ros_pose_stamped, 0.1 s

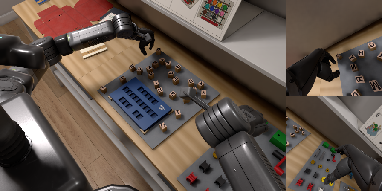R 434 -211 1031, 0 0 -100, 100 0 0, 96, tips 15 -12 123, 21 106 124, 4 106 125, -13 107 122, -28 104 102. L 597 352 845, 0 -1 -100, -97 -23 0, 14, tips 15 -26 124, 15 -67 125, 6 -44 74, -10 -40 66, -22 -40 59. Base. Camera 115 -338 1612, 32 52 -79, 77 -63 -11
right_pose: {position: {x: 0.4341, y: -0.2106, z: 1.0314}, orientation: {x: -0.707, y: -0.707, z: 0.001, w: 0.001}}
right_gripper: {position: 0.0960}
right_thumb: {thumb_x: 0.0150, thumb_y: -0.0120, thumb_z: 0.1231}
right_index: {index_x: 0.0211, index_y: 0.1056, index_z: 0.1242}
right_middle: {middle_x: 0.0040, middle_y: 0.1063, middle_z: 0.1253}
right_ring: {ring_x: -0.0125, ring_y: 0.1067, ring_z: 0.1216}
right_little: {little_x: -0.0281, little_y: 0.1044, little_z: 0.1022}
left_pose: {position: {x: 0.5973, y: 0.3516, z: 0.8449}, orientation: {x: 0.784, y: -0.621, z: 0.002, w: 0.002}}
left_gripper: {position: 0.0142}
left_thumb: {thumb_x: 0.0151, thumb_y: -0.0262, thumb_z: 0.1242}
left_index: {index_x: 0.0151, index_y: -0.0672, index_z: 0.1249}
left_middle: {middle_x: 0.0060, middle_y: -0.0436, middle_z: 0.0743}
left_ring: {ring_x: -0.0099, ring_y: -0.0400, ring_z: 0.0662}
left_little: {little_x: -0.0216, little_y: -0.0395, little_z: 0.0594}
base: {forward: 0.0000, left: 0.0000, turn_left: 0.000}

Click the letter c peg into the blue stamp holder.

right_pose: {position: {x: 0.4344, y: -0.2100, z: 1.0313}, orientation: {x: -0.707, y: -0.707, z: 0.002, w: 0.000}}
left_pose: {position: {x: 0.5819, y: 0.3446, z: 0.8505}, orientation: {x: 0.800, y: -0.600, z: 0.001, w: 0.002}}
left_gripper: {position: 0.0143}
left_thumb: {thumb_x: 0.0152, thumb_y: -0.0261, thumb_z: 0.1243}
left_index: {index_x: 0.0148, index_y: -0.0676, index_z: 0.1250}
left_middle: {middle_x: 0.0059, middle_y: -0.0435, middle_z: 0.0745}
left_ring: {ring_x: -0.0100, ring_y: -0.0399, ring_z: 0.0664}
left_little: {little_x: -0.0210, little_y: -0.0394, little_z: 0.0598}
